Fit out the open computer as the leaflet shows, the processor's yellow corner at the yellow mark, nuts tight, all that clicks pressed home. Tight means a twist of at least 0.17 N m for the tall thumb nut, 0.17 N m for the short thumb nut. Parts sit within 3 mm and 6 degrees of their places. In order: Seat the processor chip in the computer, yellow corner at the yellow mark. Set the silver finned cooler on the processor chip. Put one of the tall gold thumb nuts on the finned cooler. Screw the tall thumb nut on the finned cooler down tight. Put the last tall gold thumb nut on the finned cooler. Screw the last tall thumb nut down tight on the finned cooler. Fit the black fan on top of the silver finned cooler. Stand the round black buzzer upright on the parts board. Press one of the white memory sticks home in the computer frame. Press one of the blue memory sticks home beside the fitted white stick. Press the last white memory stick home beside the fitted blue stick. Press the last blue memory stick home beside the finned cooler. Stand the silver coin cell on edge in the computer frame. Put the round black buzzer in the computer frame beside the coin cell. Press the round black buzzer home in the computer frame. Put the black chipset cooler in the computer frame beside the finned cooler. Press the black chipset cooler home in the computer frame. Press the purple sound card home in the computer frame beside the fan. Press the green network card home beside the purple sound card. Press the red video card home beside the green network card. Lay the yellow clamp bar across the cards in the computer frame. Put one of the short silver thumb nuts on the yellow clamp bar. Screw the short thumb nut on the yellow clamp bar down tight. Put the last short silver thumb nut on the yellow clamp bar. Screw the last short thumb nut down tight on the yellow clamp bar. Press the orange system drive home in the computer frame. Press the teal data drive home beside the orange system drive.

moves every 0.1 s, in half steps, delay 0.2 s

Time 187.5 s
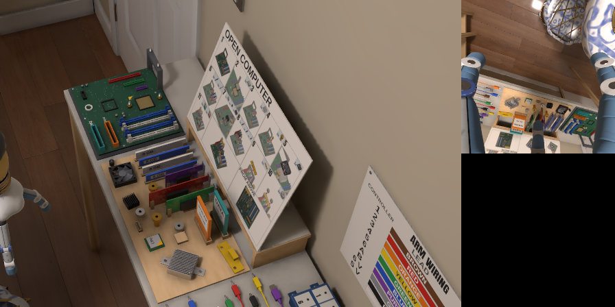C552 R418802434500600500475500597142t500418647i571541647m429541647e341724456

hold
B503501502
B510503507
B520507515
B530510521
B537513526
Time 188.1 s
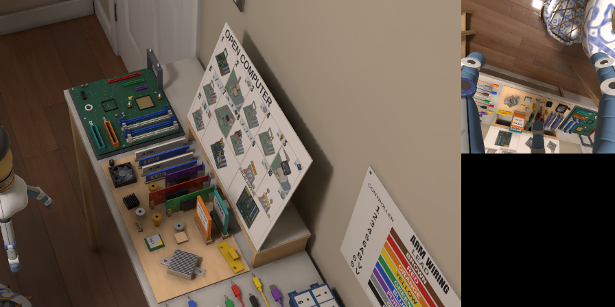C552 R422802438500600500473500596142t500418647i571541647m429541647e345724459

B541514530
B542515531
B541514529
B537513526
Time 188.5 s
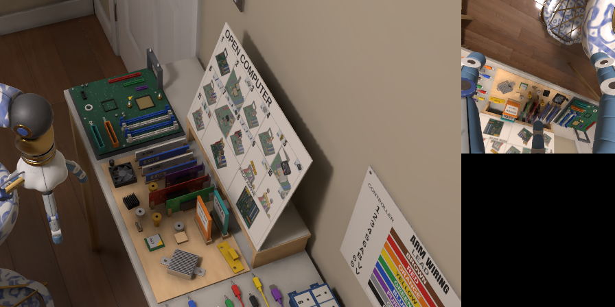C552 R438802456499600500465500594142t500418647i571541647m429541647e359724470

B530510522
B521507516
B511504508
hold
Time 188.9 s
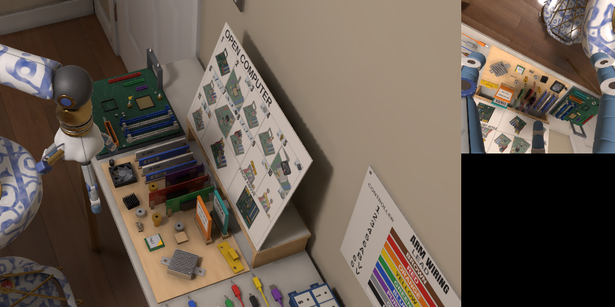C552 R450802470499600499459500591142t500418647i571541647m429541647e370724479

hold
hold
hold
hold
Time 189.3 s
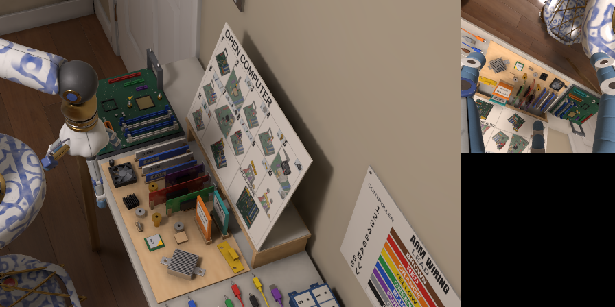C552 R450802471500600500459500591142t500418647i571541647m429541647e371724480

hold
hold
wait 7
R510514502t500501500i499500500m501500500
R522534504t500507500i494497500m506497500
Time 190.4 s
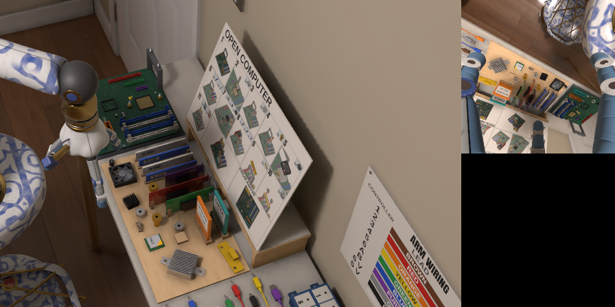C552 R450802471500600500459500591142t500418647i571541647m429541647e370724480

R541560507t500512500i490494500m510494500
R555580511500498500500t500511500i490494500m510494500
R564592513t500509499i491495499m509495499
R566596512500498497500t500506500i491495500m509495500
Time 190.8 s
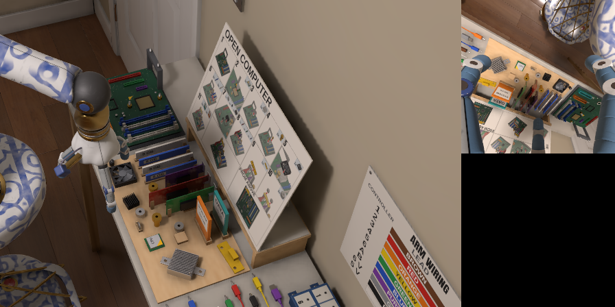C552 R458813473499600500458500591126t500429647i561536647m439536647e383724485

R566596512t500505500i491494500m509494500
R563596512t500505500i490494500m510494500
R556598510t500507500i490494500m510494500
R546598508t500508500i490494500m510494500
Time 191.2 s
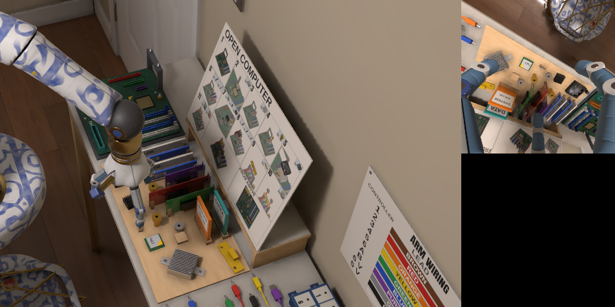C552 R471834475498600500457499590105t500436647i551529647m449529647e406729494

R532592507t500508500i490494499m510494499
R520586504t500508500i490494496m510494496
R510584502500498497500t500508500i490494492m511494492
R504582502t500509500i489494488m511494488
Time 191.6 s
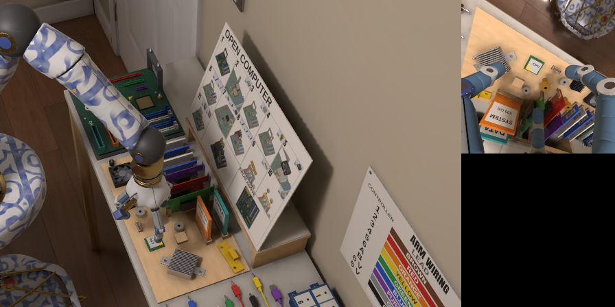C552 R479854477499600500457500590080t500446647i539522646m461522646e422737498

R503566500500500497500t500510498i490494490m510494490
R500548500t500512492i497498494m503498494e527522501
R500528500t500512489i497499497m503499497e515514503
R500514500t500512488i498499499m502499499e508506501
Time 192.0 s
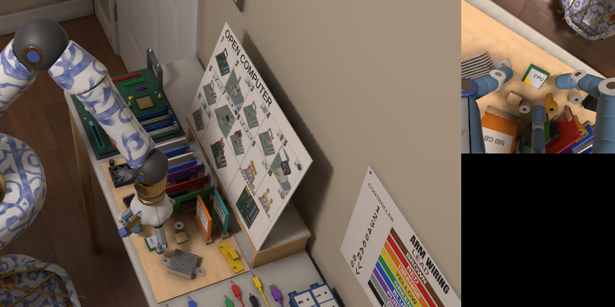C552 R479869477499600500456500590054t500458644i527515634m473515634e431744497

Rt500510495i498499499m502499499
Rt500509498i487493493m512493493
R500500500t500497501i499500500m501500500
Rt500498498
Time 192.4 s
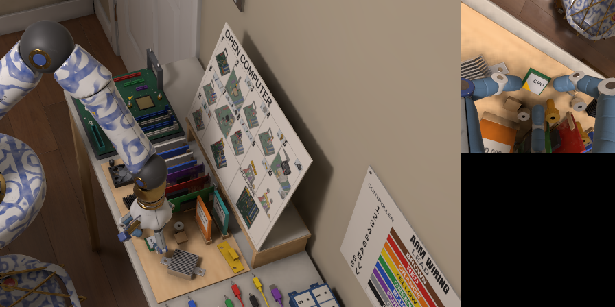C552 R479870477500600500456500590040t500472635i524514632m476514632e433744497

Rt500499498
Rt500505498i494496497m506496497
R500500500t500500499i501500500m499500500
R503510503t500503498i496498498m503498498
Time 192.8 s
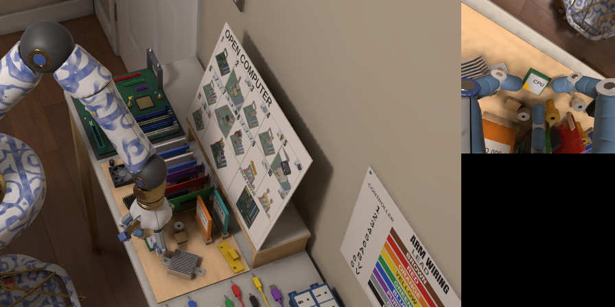C552 R479871477500600500456500590039t500471633i523514632m477514632e433744497

R507518505t500499500i505503502m495503502
R505522503498500501500
R501520502
R498516501
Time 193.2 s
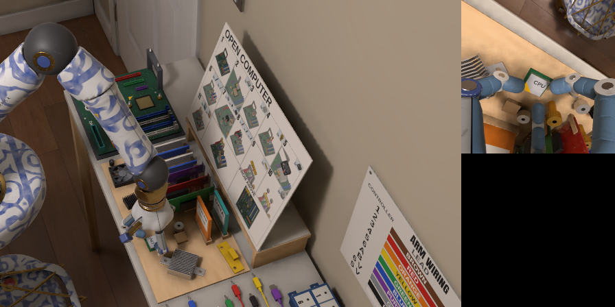C552 R480874477499600500456500590039t500472632i523514632m476514632e435747498

R500508500
hold
hold
R500500500t500504500i498498500m502498500
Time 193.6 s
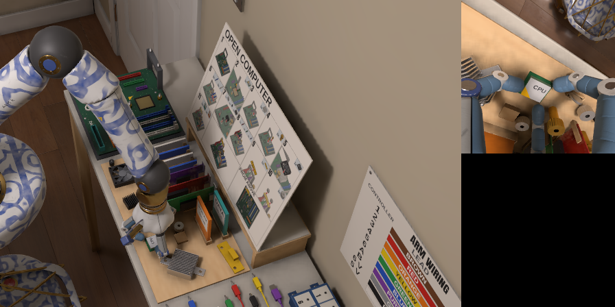C552 R480876477499600499456500590042t500472632i525515633m475515633e436748498

Rt500506500i496497500m504497500
hold
Rt500504500i496498500m504498500
Rt500499500i496498500m504498500
Rt500499499i497499498m503499498
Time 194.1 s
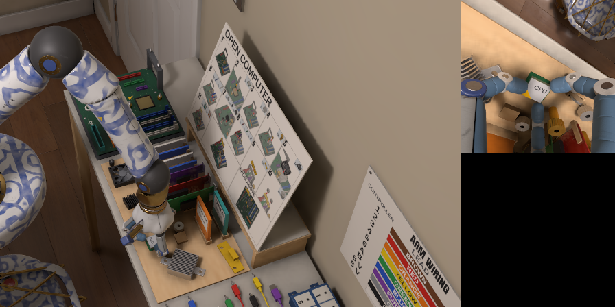C552 R480876477499600499456500590032t500478633i521512633m479512633e436748498

Rt500501498i495497497m505498497
Rm505498497
Ri496498498m504498498
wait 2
R500484500
R498462501500502500500
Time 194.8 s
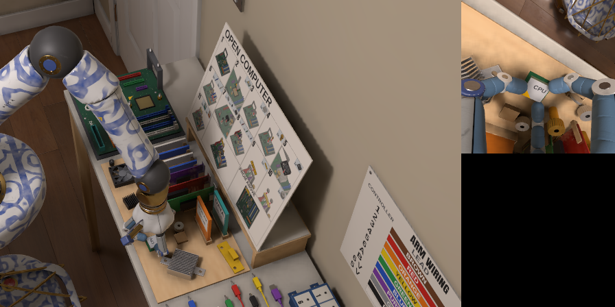C552 R480876477499600499456500590031t500476632i521511632m479511632e436748498

R498432507500506500500
R499414520500516500500
R494420551500544500500
R490442583500570500500e449478560
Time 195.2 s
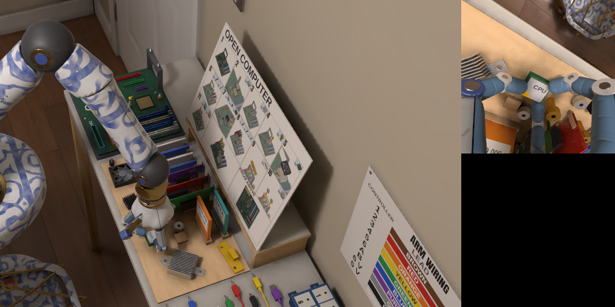C552 R480866478500600499459500591031t500476632i521511632m479511632e428741500

R487472604500588500500e461494574
R486496612501596502500e470506576
R485506611501598502500
R483508612501598502500
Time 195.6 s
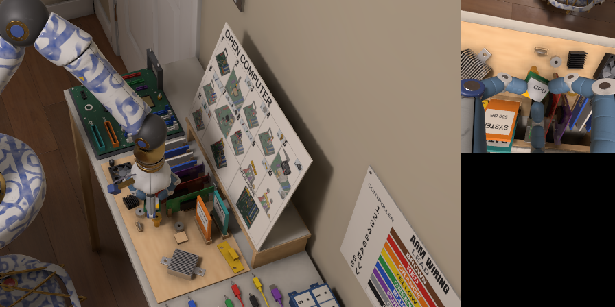C552 R478856496500600499511501599031t500476632i521511632m479511632e419739513

R483508612500598500500
R483508612500600500500
R486508612500600500500e463532580
R485508611503598500500e462538578
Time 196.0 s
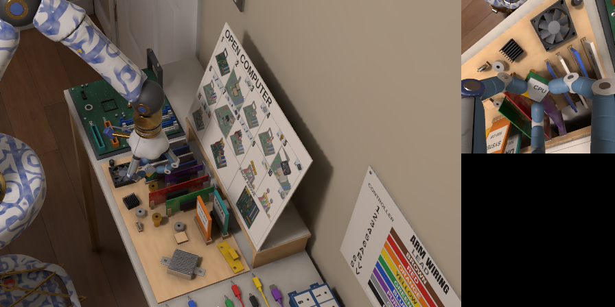C552 R475857520500600499574501567031t500476632i521511632m479511632e412743529

R486508612502598499500
R485508611502598499500
R485508611502598499500
R485508611503598500500e461554562
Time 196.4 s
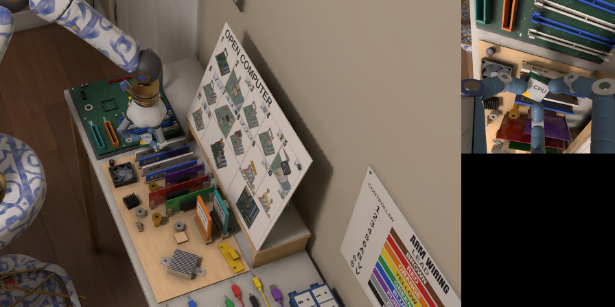C552 R472859545500600499600500500031t500476632i521511632m479511632e403752546

R485508611501600502500
R486512610500598500500
R488526593502582499500
R491542572502564499500
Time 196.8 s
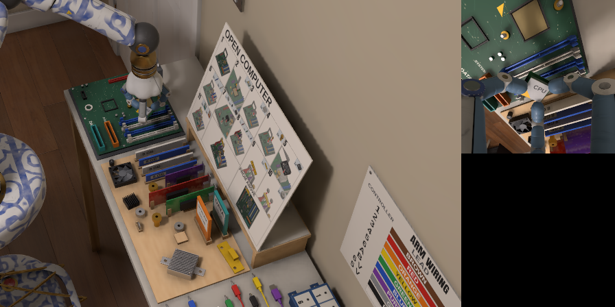C552 R468861568499600499575500434031t500476632i521511632m479511632e396764558

R496544541503540500500
R499538517503516500500
R501524502502504499500
R502514499
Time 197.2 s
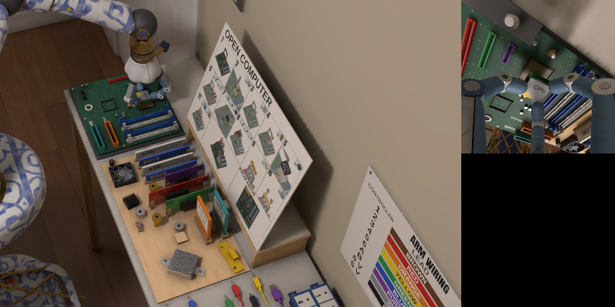C552 R466869582499600499543500410031t500476632i521511632m479511632e395773563

Re498508504
hold
hold
hold
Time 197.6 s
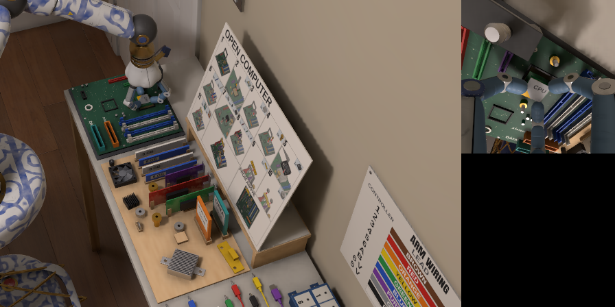C552 R466872582500600499542499409031t500476632i521511632m479511632e395775564

hold
R503502500
R504504502500502503500
R504504502
R503504500
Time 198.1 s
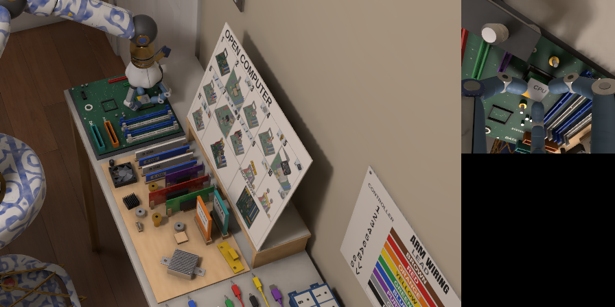C552 R467872582499600499542500409031t500476632i521511632m479511632e396775564

hold
hold
hold
R500500500500498500500
hold
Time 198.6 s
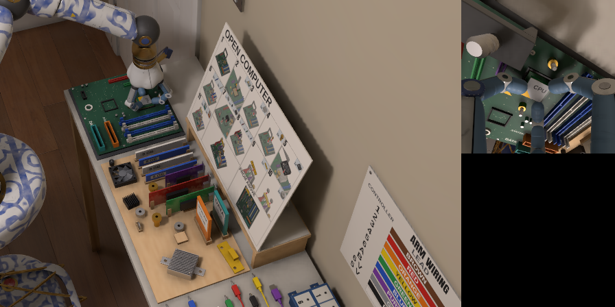C552 R467873582499600499542500409031t500476632i521511632m479511632e396776564

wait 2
R497500500
R498502501
R500502500
R502502499t500502499i497498498m503498498
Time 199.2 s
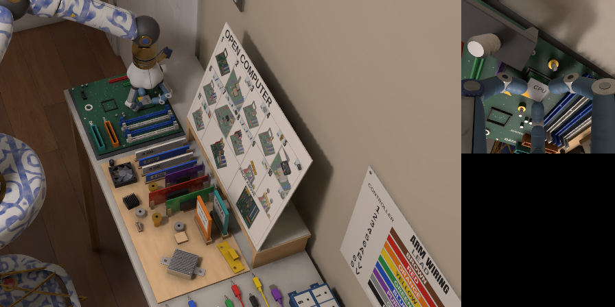C552 R467873582499600499542500409031t500476632i521511632m479511632e396776564

Rt500501500i499499500m501499500
Rt500499500i501500500m499500500
R500500500t500498500i501501500m499501500
Rt500497500i502501500m498501500
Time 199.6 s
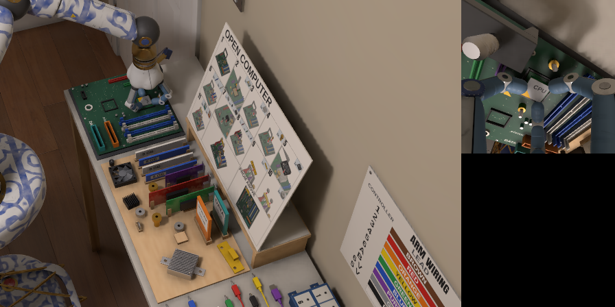C552 R467873582499600499542500409031t500476632i521511632m479511632e396776564

Rt500498500i502502500m498502500
hold
hold
hold
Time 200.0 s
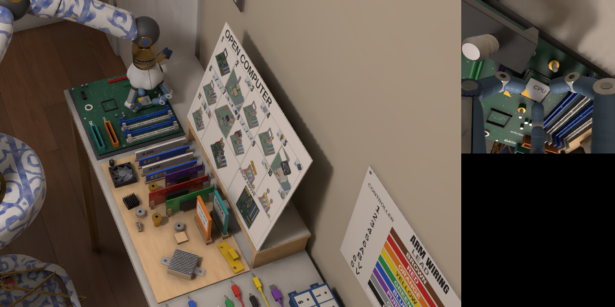C552 R467874582499600499542500409037t500474632i523513632m477513632e396776564

hold
R499482498500498500500t500500501
R501464492500496500500
R508450461500486500500
R519446428499472498500
R524446405502464499500e512444465
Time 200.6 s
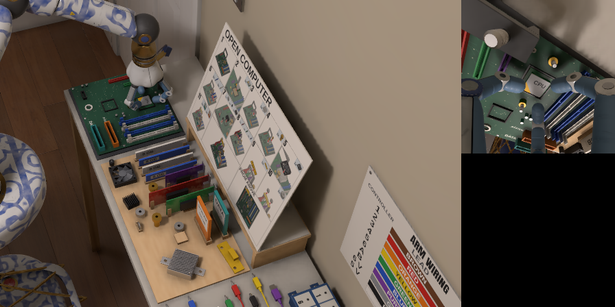C552 R467869581499600499545500411037t500473633i523513632m477513632e396771562

R526450398500460500500
R526454398499460498500
R524458405499464498500
R518466426500472500500
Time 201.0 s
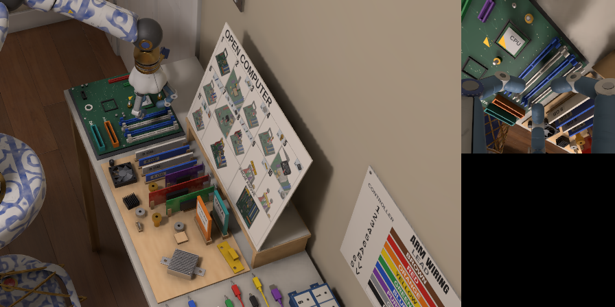C552 R472858561500600500567500426037t500473633i523513632m477513632e399759554

R512478450498482501500
R508488472497490500500
R504494486
R500498494498498501500
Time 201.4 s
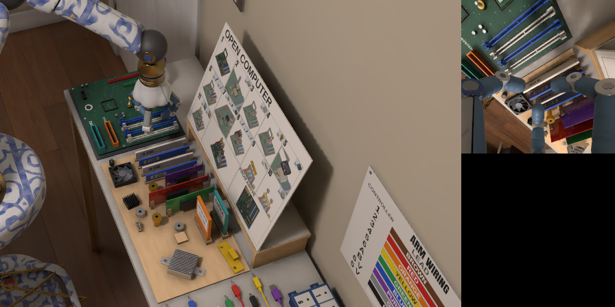C552 R476851547500600500579500439037t500473633i523513632m477513632e402753548

hold
hold
Rt500499500
Rt500493505i506503506m494504506
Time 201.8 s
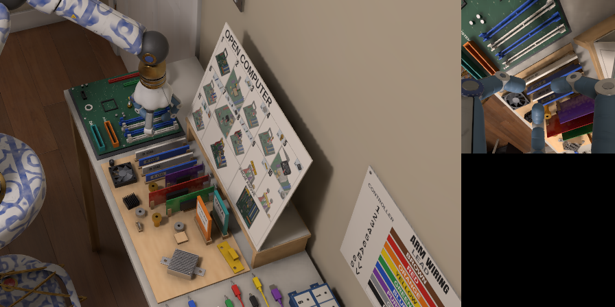C552 R476851546500600499580500440037t500473633i523513632m477513632e403753547

Rt500480512i521512514m479512514
Rt500459515i533519515m467519515
Rt500455509i538522509m462522509
Rt500466502
Rt500482498i518511498m482510498
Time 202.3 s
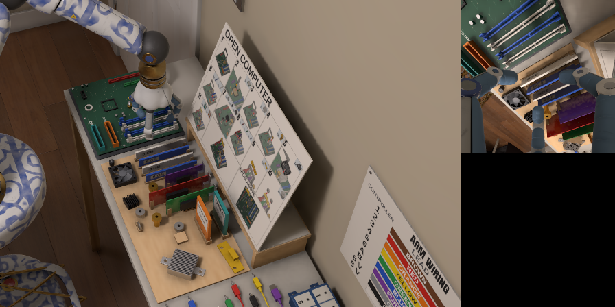C552 R476851546500600499580500440093t500445648i547527647m453527647e403753547

hold
Rt500497499
R502498499
R502486493500498500500i501500500
